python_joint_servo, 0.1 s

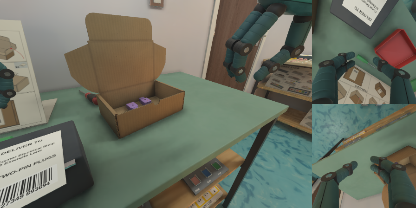R joints 85 82 -55 136 87 -84 -14, 397 -207 166, 20 8 -98, -1 100 8, 30, tips 0 -24 145, 12 23 146, -12 23 147. L joints 85 80 -62 130 87 -92 41, 393 258 130, 6 12 -99, -87 50 1, 42, tips 0 30 145, 12 -29 147, -12 -29 147. Torso joints 436. Base. Head -7 28. Camera 194 -11 220, 88 -10 -47, -12 -99 0
right.servo_j([1.479, 1.425, -0.953, 2.374, 1.520, -1.462, -0.252])
right.gripper.move(0.030)
right.move_thumb(0.000, -0.024, 0.145)
right.move_index(0.012, 0.023, 0.146)
right.move_middle(-0.012, 0.023, 0.147)
left.servo_j([1.490, 1.393, -1.089, 2.272, 1.510, -1.610, 0.715])
left.gripper.move(0.042)
left.move_thumb(0.000, 0.030, 0.145)
left.move_index(0.012, -0.029, 0.147)
left.move_middle(-0.012, -0.029, 0.147)
torso.move(0.436)
base.move(0.000, 0.000, 0.000)
head.move(-0.118, 0.488)

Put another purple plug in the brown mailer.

right.servo_j([1.480, 1.424, -0.953, 2.374, 1.520, -1.464, -0.251])
right.move_thumb(0.000, -0.025, 0.145)
right.move_index(0.012, 0.022, 0.146)
right.move_middle(-0.012, 0.023, 0.146)
left.servo_j([1.413, 1.572, -1.064, 2.306, 1.537, -1.551, 0.683])
left.move_middle(-0.012, -0.028, 0.146)
